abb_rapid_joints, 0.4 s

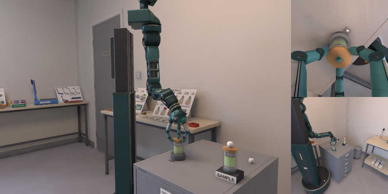R joints 68 2 91 23 -59 143, 257 -329 107, 0 1 -100, -80 59 0, 51, tips 0 -35 152, 28 16 152, -30 17 152. Torso joints 776. Base. Camera 265 -1418 422, -16 98 -8, 99 16 -2
MoveAbsJ [67.6,2.2,90.5,23.0,-59.3,143.2], vmax, fine, tool0;
g_MoveTo 51.5;
Set_thumb [0.0,-34.8,151.8];
Set_index [28.0,16.2,152.0];
Set_middle [-30.3,17.5,151.8];
Set_torso [776.0];
Set_base [0.0,0.0,0.0];

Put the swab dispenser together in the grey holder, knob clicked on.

MoveAbsJ [67.6,2.3,89.8,23.2,-58.7,142.9], vmax, fine, tool0;
g_MoveTo 36.7;
Set_thumb [0.0,-32.2,151.8];
Set_index [24.0,14.2,151.0];
Set_middle [-26.2,15.5,150.8];
Set_base [-0.2,0.0,0.0];
